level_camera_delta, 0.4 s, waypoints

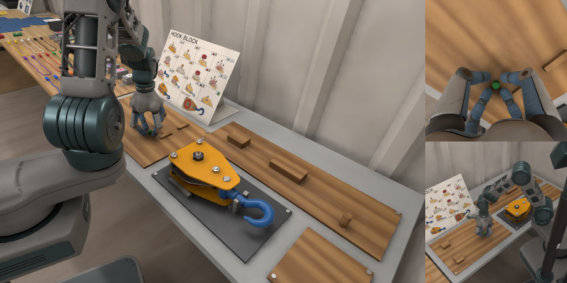R -204 521 751, 0 100 0, 70 0 -72, 34, tips 0 -27 157, 25 0 157, 0 26 157, -25 0 157. Base. Camera 540, 3 60 80, 100 -5 0

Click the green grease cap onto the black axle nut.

R500501500500500500494t500504500i497500501m500497501r503500501 B500500500
